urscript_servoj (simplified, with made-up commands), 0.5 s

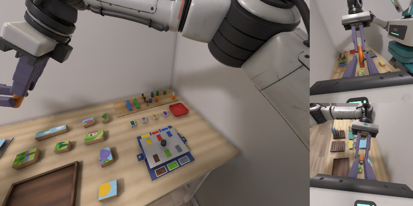R joints 117 -5 -90 60 -49 59 -23, 461 249 1129, 3 70 -72, 100 -4 0, 18. L joints 97 70 -88 72 -15 92 -82, 461 284 1106, -4 -97 -25, -100 4 0, 34. Torso joints 289. Base. Head -12 38. Camera 155 -18 1271, 77 -16 -62, -21 -98 0
right: servoj([2.0341, -0.0832, -1.5751, 1.0543, -0.8544, 1.0336, -0.4059])
right: rq_move(219)
left: servoj([1.6854, 1.2213, -1.5384, 1.2611, -0.2575, 1.6078, -1.4279])
left: rq_move(188)
set_torso([0.289])
set_base([0.000, 0.000, 0.0000])
set_head([-0.2084, 0.6631])

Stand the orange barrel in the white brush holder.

right: servoj([2.2107, -0.0057, -1.7023, 1.2547, -0.8577, 0.9734, -0.0980])
right: rq_move(228)
left: servoj([1.6936, 1.2124, -1.5289, 1.1854, -0.2608, 1.6768, -1.4286])
set_torso([0.288])
